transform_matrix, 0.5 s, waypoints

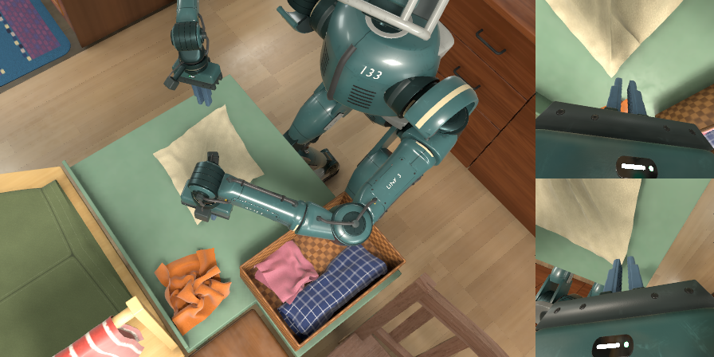R 372 -230 68, 0 21 -98, 51 -84 -18, 11. L 540 36 65, 0 -5 -100, -57 82 -4, 11. Base. Camera 734 437 1212, -28 -31 -91, -79 61 4
right matrix: 0.863 0.505 0.000 0.372 0.494 -0.844 0.212 -0.230 0.107 -0.183 -0.977 0.068; gripper: 0.011
left matrix: -0.822 -0.569 -0.002 0.540 -0.568 0.821 -0.053 0.036 0.031 -0.043 -0.999 0.065; gripper: 0.011
base: 0.000 0.000 0.000

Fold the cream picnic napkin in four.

right matrix: 0.577 0.817 0.000 0.400 0.781 -0.551 0.296 -0.246 0.241 -0.171 -0.955 0.071; gripper: 0.023
left matrix: -0.574 -0.819 0.000 0.511 -0.814 0.571 -0.103 0.048 0.084 -0.059 -0.995 0.069; gripper: 0.023
